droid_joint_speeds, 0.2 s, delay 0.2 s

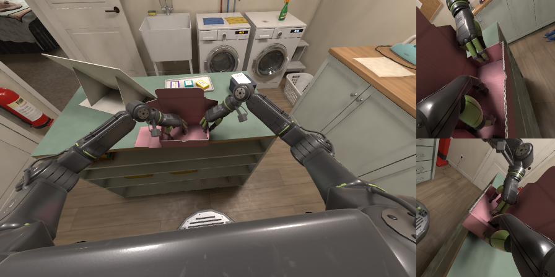R joints 50 27 -47 82 80 -77 -50, 499 -77 889, 1 3 -100, 5 100 3, 2, tips 18 63 118, 23 81 126, 6 81 125, -10 43 56, -22 42 51. L joints 51 35 -58 91 72 -61 -23, 503 94 867, 1 1 -100, -42 91 0, 50, tips 15 -15 124, 23 -81 125, 6 -79 125, -10 -40 66, -21 -39 60. Torso joints 446. Base. Head -6 55. Camera 89 -9 1404, 57 -6 -82, -11 -99 0

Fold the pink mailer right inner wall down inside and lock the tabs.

[-0.02, -0.01, 0.00, -0.02, -0.01, 0.02, -0.03, 1.00, 0.000, 0.000, 0.000, 0.000, 0.000, 0.000, 0.000, 0.000, 0.000, 0.000, 0.000, 0.000, 0.000, 0.000, 0.000, 0.00, 0.00, 0.00, 0.00, 0.00, 0.00, 0.00, 0.43, 0.000, -0.005, -0.003, 0.000, 0.000, 0.000, 0.000, 0.000, 0.000, 0.000, 0.000, 0.000, 0.000, 0.000, 0.000, -0.001, 0.000, 0.000, 0.00, 0.00, 0.00]
